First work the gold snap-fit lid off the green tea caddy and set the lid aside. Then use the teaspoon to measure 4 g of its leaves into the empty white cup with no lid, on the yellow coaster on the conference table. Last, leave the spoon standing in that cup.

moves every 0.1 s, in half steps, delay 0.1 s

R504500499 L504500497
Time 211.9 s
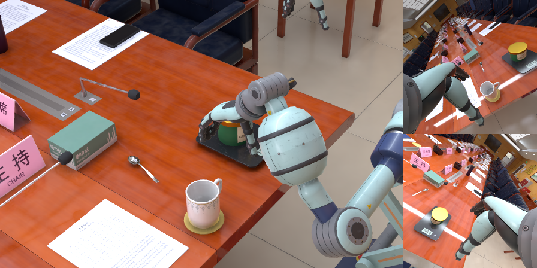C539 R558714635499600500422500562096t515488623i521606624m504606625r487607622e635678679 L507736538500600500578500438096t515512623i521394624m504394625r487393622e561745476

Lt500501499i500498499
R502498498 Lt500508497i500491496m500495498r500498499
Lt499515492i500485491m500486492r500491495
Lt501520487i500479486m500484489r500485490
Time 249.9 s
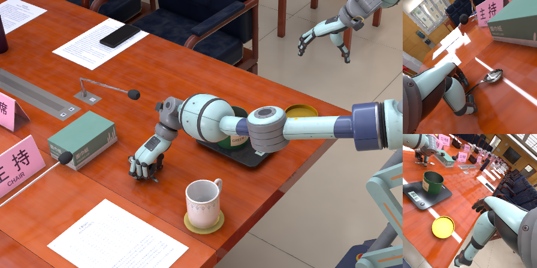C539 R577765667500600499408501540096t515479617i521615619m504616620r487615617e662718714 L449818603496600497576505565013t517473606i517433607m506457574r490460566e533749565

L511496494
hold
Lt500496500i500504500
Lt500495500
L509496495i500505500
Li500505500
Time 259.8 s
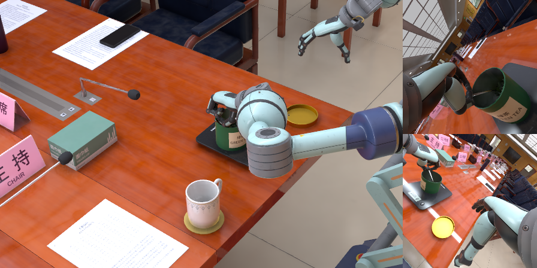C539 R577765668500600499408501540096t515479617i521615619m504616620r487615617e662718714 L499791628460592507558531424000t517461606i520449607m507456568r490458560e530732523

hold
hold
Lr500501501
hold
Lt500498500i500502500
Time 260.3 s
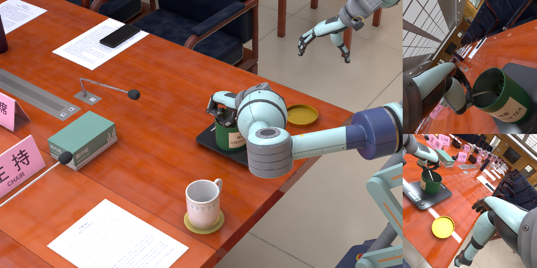C539 R577765668500600499408501540096t515479617i521615619m504616620r487615617e662718714 L499791628460592507558531424000t517461606i520449607m507456568r490458560e530732523

hold
Li500502499
hold
hold
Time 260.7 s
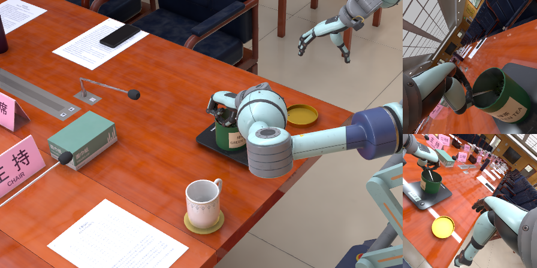C539 R577765668500600499408501540096t515479617i521615619m504616620r487615617e662718714 L499791628460592507558531424000t517461606i519449608m507456568r490459561e530732523

L502498498
hold
hold
hold
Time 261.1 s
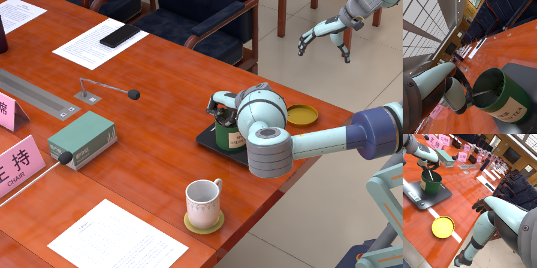C539 R577765668500600499408501540096t515479617i521615619m504616620r487615617e662718714 L499791628460592507558531424000t517461606i519450607m507456568r490459561e530732523

hold
hold
hold
hold
Lt501499499i501501499
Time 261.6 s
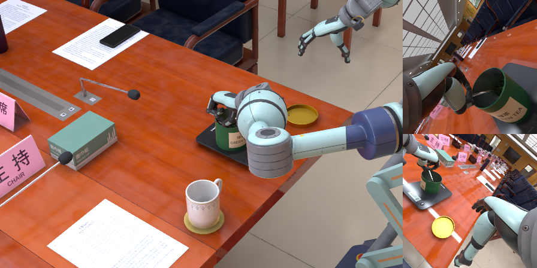C539 R577765668500600499408501540096t515479617i521615619m504616620r487615617e662718714 L499791628460592507558531424000t517461606i519450607m507456568r490459561e530732523

hold
Li500501499
hold
hold
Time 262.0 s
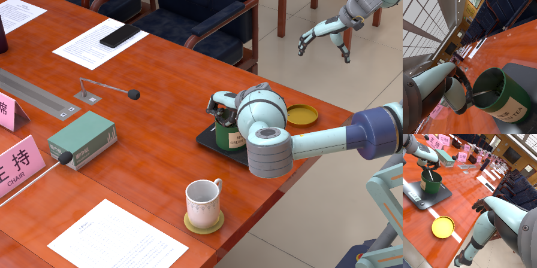C539 R577765668500600499408501540096t515479617i521615619m504616620r487615617e662718714 L499791628460592507558531424000t518461606i520449607m507456568r490459561e530732523

hold
hold
hold
hold
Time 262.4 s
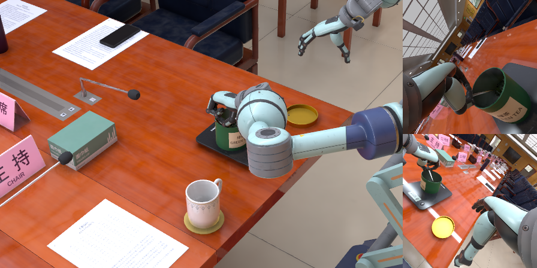C539 R577765668500600499408501540096t515479617i521615619m504616620r487615617e662718714 L499791628460592507558531424000t518461606i519449607m507456568r490459561e530732523

hold
Lt500498499i500502499
hold
hold
hold
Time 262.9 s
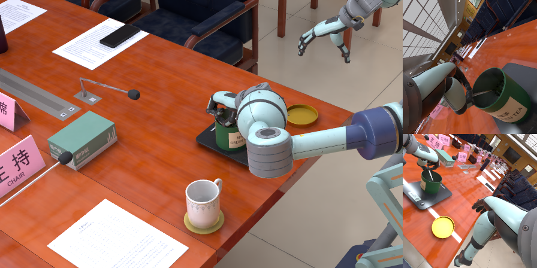C539 R577765668500600499408501540096t515479617i521615619m504616620r487615617e662718714 L499791628460592507558531424000t517461606i519449607m507456568r490459561e530732523

hold
hold
hold
hold
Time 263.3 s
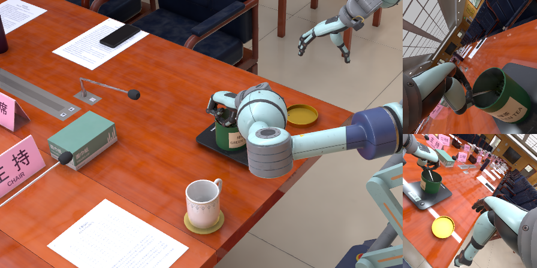C539 R577765668500600499408501540096t515479617i521615619m504616620r487615617e662718714 L499791628460592507558531424000t517461606i519449607m507456568r490459561e530732523

hold
L504482501
L506462501t500499500i500500499m500500501
L504444499t500504501i499493501m500501503r500500503
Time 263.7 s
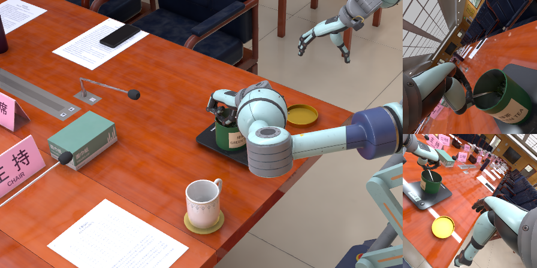C539 R577765668500600499408501540096t515479617i521615619m504616620r487615617e662718714 L499788628460592507558531424000t517461606i519449607m507456568r490459561e530731523

L499434494t500508501i498488501m500502504r500501505
L497432492t500510502i498488501m500501504
L499440492i499492500r500500503e501472504
L501466494t500503500m500499502
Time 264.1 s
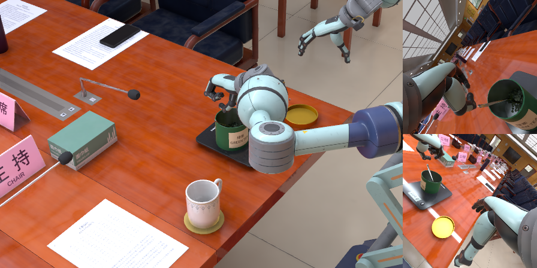C539 R577765668500600499408501540096t515479617i521615619m504616620r487615617e662718714 L499775627460591507558531424006t517469607i518437608m507458572r490460565e530726521

L502488498m499499502
Lt500500499
hold
hold
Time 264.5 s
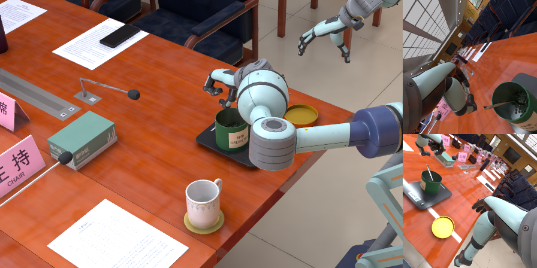C539 R577765668500600499408501540096t515479617i521615619m504616620r487615617e662719714 L499772627460591507558531424009t517471607i518435608m506457574r490460566e531724520

hold
Lt500502503i499497505
Lt501512513i498485514
Lt502527518i497470517
Lt501533514i499466510
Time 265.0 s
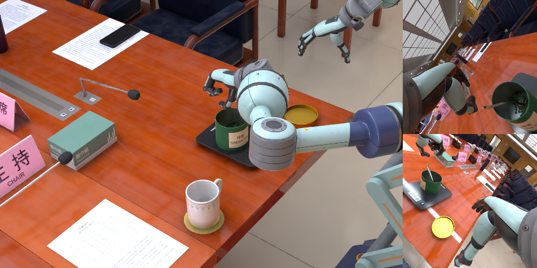C539 R577765668500600499408501540096t515479617i521615619m504616620r487615617e662719714 L499772627460591507558531424021t518477615i516426619m506457574r490460566e531724520

Lt498528504i500478502
Lt497516499i501489498
Lt497508498
hold
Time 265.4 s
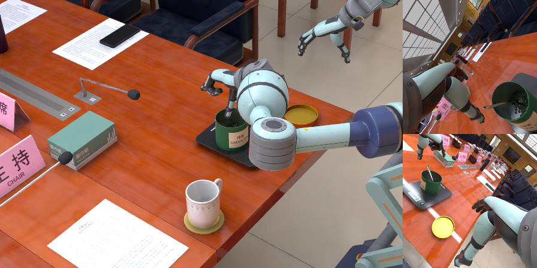C539 R577765668500600499408501540096t515479617i521615619m504616620r487615617e662719714 L499772627460591507558531424068t516510624i515396624m506457574r490460566e531724520

hold
hold
hold
hold
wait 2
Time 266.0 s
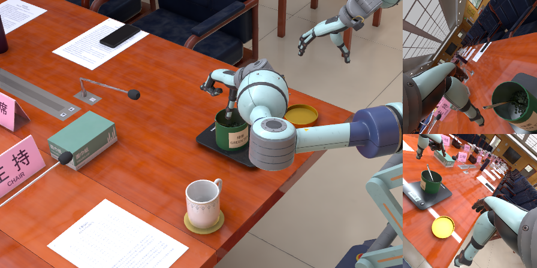C539 R577765668500600499408501540096t515479617i521615619m504616620r487615617e662719714 L499772627460591507558531424071t515512623i515395624m506457574r490460566e531724520

hold
L499498496503488491500t500499500i500506501
L497498492507478483500t500496501i500509501
L495496493507474481500t500493501i500511501
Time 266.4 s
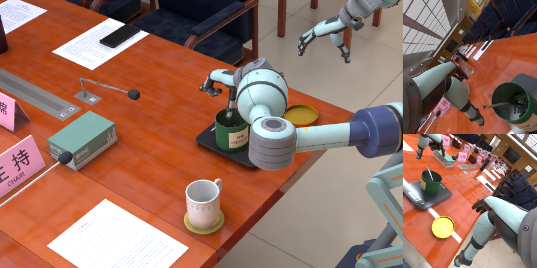C539 R577765668500600499408501540096t515479617i521615619m504616620r487615617e662719714 L498772627464593506563529428068t515511623i515398625m506457574r490460566e531724521

L495496491507472479500t500490501i500511500
L496496490507470479500t500489500i500511500
L495498491507470479500t500489500i500511500
L495498493509472478500t499489500i499511500
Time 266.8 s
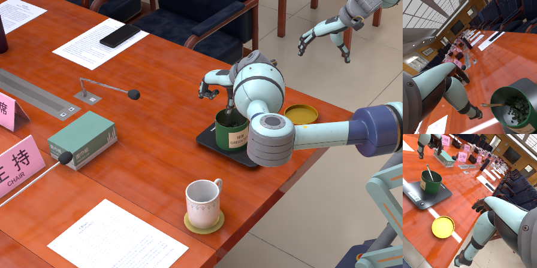C539 R577765668500600499408501540096t515479617i521615619m504616620r487615617e662719714 L497772625479598505581521446049t516499624i515413625m506457574r490460566e530723523

L495498493509472478500t499489500i499511500
L496498490507472479500t500488500i500511500
L496498488507472481500t500489500i500511500e494496529
L494498489507472481500t500490500i500511500
